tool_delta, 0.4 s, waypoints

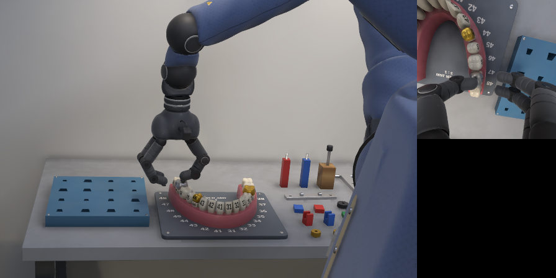R -47 551 1425, 0 100 1, -96 0 -29, 32, tips 0 -28 156, 15 27 160, -15 27 161. Base. Camera 1420, 2 30 95, 100 -7 0

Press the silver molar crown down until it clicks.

R500501516499500500501t500499503i500499500m500500500 B500500500
